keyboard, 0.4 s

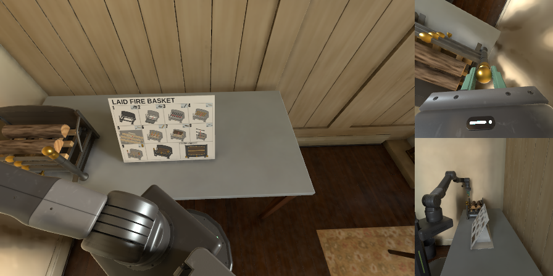R -879 555 313, 0 100 1, -85 0 -53, 33. Base. Camera 810, 0 83 55, 100 0 0

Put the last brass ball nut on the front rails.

> d1 w2 x33
